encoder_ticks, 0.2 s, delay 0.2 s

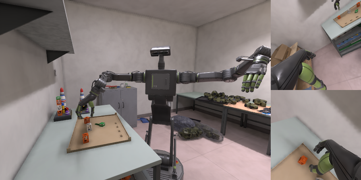R joints 95 52 -102 78 59 -70 75, 611 -411 180, 0 1 -100, 75 -66 0, 48, tips 15 15 125, 24 78 126, 6 79 126, -10 40 66, -22 39 59. L joints 105 80 -76 73 111 -90 -41, 442 501 364, 1 -1 -100, -76 65 -1, 96, tips 15 12 123, 21 -106 124, 4 -106 125, -13 -107 122, -28 -104 102. Torso joints 441. Base. Camera 1244 104 459, -95 -28 -15, -28 96 0
3123,2645,892,2934,2716,1252,2905,48,15,15,125,24,78,126,6,79,126,-10,40,66,-22,39,59,3241,2953,1182,2882,3311,1019,1584,96,15,12,123,21,-106,124,4,-106,125,-13,-107,122,-28,-104,102,441,0,0,2048

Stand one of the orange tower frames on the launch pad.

3028,2611,891,2858,2673,1332,2947,48,15,15,125,23,79,126,6,79,126,-10,40,65,-21,39,59,3241,2954,1182,2882,3311,1019,1584,96,15,12,123,21,-106,124,4,-106,125,-13,-107,122,-28,-104,102,441,0,0,2048
